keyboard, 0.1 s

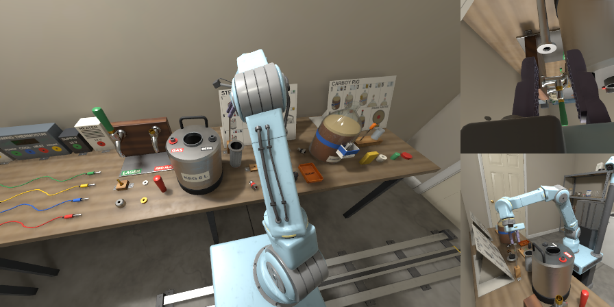R -4 385 614, -41 91 -8, 19 0 -98, 25. Camera 633, 0 73 68, 100 0 0

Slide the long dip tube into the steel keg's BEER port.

> f4 j1 x25
